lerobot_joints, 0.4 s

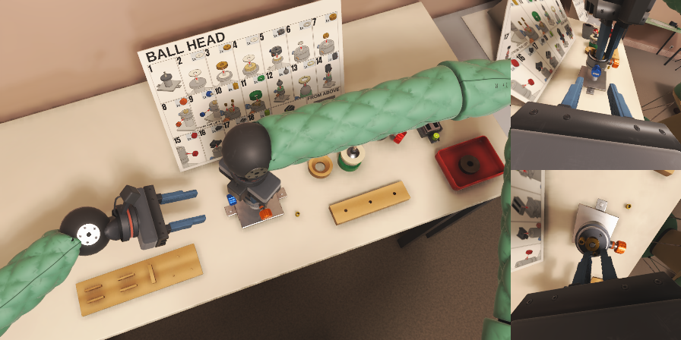R joints 104 29 -92 121 103 -87 147, 576 35 112, 0 1 -100, -82 -58 0, 18. L joints 92 73 -96 132 142 -30 120, 577 148 107, 9 -93 -35, -100 -9 0, 45. Torso joints 470. Camera 295 99 950, 36 -10 -93, -26 -97 0
{"right_j1.pos": 104.2, "right_j2.pos": 28.7, "right_j3.pos": -92.3, "right_j4.pos": 121.2, "right_j5.pos": 102.5, "right_j6.pos": -87.0, "right_j7.pos": 146.6, "right_grip.pos": 16, "left_j1.pos": 91.7, "left_j2.pos": 72.9, "left_j3.pos": -96.5, "left_j4.pos": 132.0, "left_j5.pos": 141.6, "left_j6.pos": -29.7, "left_j7.pos": 119.7, "left_grip.pos": 41, "t1.pos": 470.5}

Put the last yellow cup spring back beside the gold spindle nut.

{"right_j1.pos": 104.7, "right_j2.pos": 29.2, "right_j3.pos": -90.7, "right_j4.pos": 121.2, "right_j5.pos": 104.0, "right_j6.pos": -88.5, "right_j7.pos": 140.1, "right_grip.pos": 23, "left_j1.pos": 91.7, "left_j2.pos": 72.9, "left_j3.pos": -96.5, "left_j4.pos": 132.0, "left_j5.pos": 141.5, "left_j6.pos": -29.7, "left_j7.pos": 119.7, "left_grip.pos": 41, "t1.pos": 470.3}
